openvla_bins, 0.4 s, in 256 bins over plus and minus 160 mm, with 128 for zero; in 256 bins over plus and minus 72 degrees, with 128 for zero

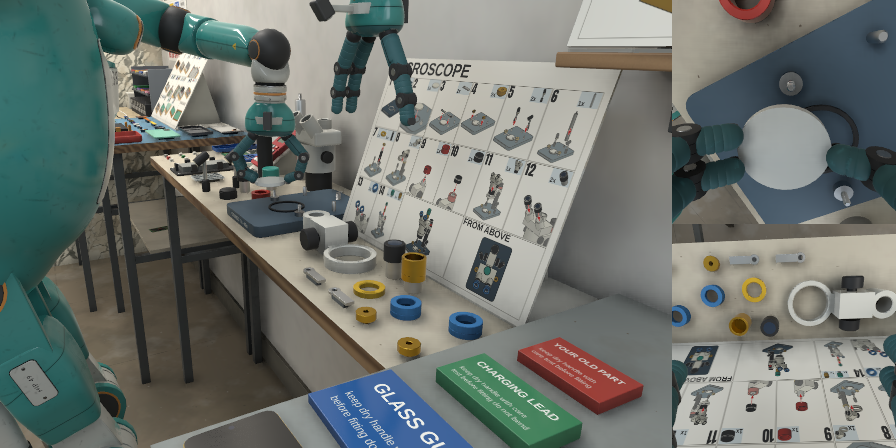R 47 -150 692, 0 95 31, -49 -27 83, 126, tips 0 -75 146, 12 74 147, -12 74 147. L -123 -79 1011, -3 95 30, 100 3 0, 49, tips 0 34 132, 12 -32 131, -12 -31 131. Base. Camera 305, 0 -95 -31

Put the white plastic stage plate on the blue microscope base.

128 128 128 128 128 128 255 128 128 128 128 128 128 128 128 128 149 146 119 128 128 129 69 128 128 128 128 128 128 128 128 128 128 128 128
